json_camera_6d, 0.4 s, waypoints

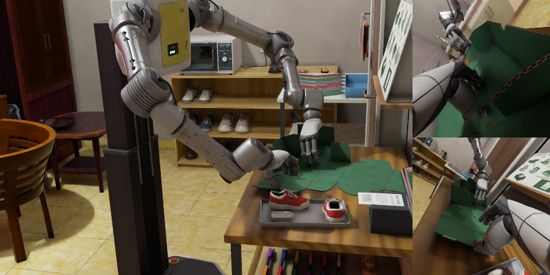R 236 135 1612, 30 77 56, 57 -61 55, 50, tips 15 27 132, 25 94 136, 7 94 135, -11 94 131. L 388 82 1860, 27 96 13, 45 -24 86, 48, tips 13 -19 133, 25 -84 135, 6 -82 135, -11 -84 131. Base. Camera 673, -5 -95 -30
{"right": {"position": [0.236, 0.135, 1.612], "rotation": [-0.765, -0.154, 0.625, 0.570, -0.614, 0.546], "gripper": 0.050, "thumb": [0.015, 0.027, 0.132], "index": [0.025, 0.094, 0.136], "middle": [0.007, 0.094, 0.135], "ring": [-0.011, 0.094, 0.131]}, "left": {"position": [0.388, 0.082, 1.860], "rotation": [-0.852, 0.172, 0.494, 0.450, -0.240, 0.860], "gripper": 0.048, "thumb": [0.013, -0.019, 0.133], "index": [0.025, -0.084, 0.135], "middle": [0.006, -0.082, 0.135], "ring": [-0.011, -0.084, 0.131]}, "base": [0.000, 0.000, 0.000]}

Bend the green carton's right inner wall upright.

{"right": {"position": [0.237, 0.154, 1.616], "rotation": [-0.760, -0.160, 0.630, 0.561, -0.650, 0.512], "gripper": 0.072, "thumb": [0.011, 0.005, 0.134], "index": [0.025, 0.094, 0.135], "middle": [0.007, 0.094, 0.135], "ring": [-0.011, 0.095, 0.131]}, "left": {"position": [0.387, 0.100, 1.869], "rotation": [-0.856, 0.160, 0.491, 0.453, -0.222, 0.863], "gripper": 0.033, "thumb": [0.014, -0.022, 0.134], "index": [0.025, -0.081, 0.135], "middle": [0.006, -0.081, 0.135], "ring": [-0.011, -0.084, 0.131]}, "base": [0.000, 0.000, -0.001]}
